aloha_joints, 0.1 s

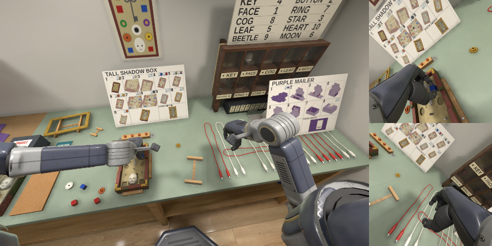R joints 71 36 -64 128 38 -98 12, 410 -247 144, 0 0 -100, 99 14 0, 24, tips 15 19 124, 15 74 125, 7 43 74, -10 40 66, -21 39 59. L joints 38 89 -118 110 37 -61 95, 472 123 47, 0 0 -100, -100 1 0, 4, tips 15 -33 124, 16 -59 125, 7 -45 63, -10 -43 56, -22 -42 51. Torso joints 559. Base. Camera 112 -14 619, 67 -11 -74, -17 -99 0
[0.657, 1.546, -2.059, 1.920, 0.638, -1.063, 1.656, 0.04, 0.015, -0.033, 0.124, 0.016, -0.059, 0.125, 0.007, -0.045, 0.063, -0.010, -0.043, 0.056, -0.022, -0.042, 0.051, 1.247, 0.631, -1.111, 2.231, 0.657, -1.718, 0.204, 0.25, 0.015, 0.019, 0.124, 0.015, 0.074, 0.125, 0.007, 0.043, 0.074, -0.010, 0.040, 0.066, -0.021, 0.039, 0.059, 0.559, 0.000, 0.000, 0.000]

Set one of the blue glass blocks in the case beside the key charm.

[0.655, 1.543, -2.072, 1.914, 0.623, -1.053, 1.669, 0.00, 0.017, -0.044, 0.121, 0.018, -0.049, 0.122, 0.007, -0.045, 0.063, -0.010, -0.042, 0.056, -0.021, -0.041, 0.051, 1.245, 0.633, -1.108, 2.230, 0.659, -1.719, 0.206, 0.25, 0.015, 0.020, 0.124, 0.015, 0.073, 0.125, 0.007, 0.043, 0.074, -0.010, 0.040, 0.066, -0.021, 0.039, 0.059, 0.558, 0.000, 0.000, 0.000]
